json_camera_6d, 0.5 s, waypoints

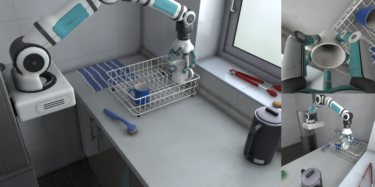R 197 -131 1360, 0 83 56, -27 -53 80, 72, tips 0 -42 146, 41 -14 146, 27 37 146, -27 36 146, -41 -13 146. Camera 882, 0 -83 -56
{"arm": {"position": [0.197, -0.131, 1.360], "rotation": [-0.962, 0.153, -0.226, -0.273, -0.534, 0.801], "gripper": 0.072, "thumb": [0.000, -0.042, 0.146], "index": [0.041, -0.014, 0.146], "middle": [0.027, 0.037, 0.146], "ring": [-0.027, 0.036, 0.146], "little": [-0.041, -0.013, 0.146]}}

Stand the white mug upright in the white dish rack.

{"arm": {"position": [0.135, -0.142, 1.440], "rotation": [-0.912, 0.228, -0.341, -0.410, -0.506, 0.759], "gripper": 0.058, "thumb": [0.000, -0.024, 0.139], "index": [0.015, -0.003, 0.135], "middle": [0.009, 0.013, 0.135], "ring": [-0.009, 0.012, 0.135], "little": [-0.014, -0.004, 0.135]}}
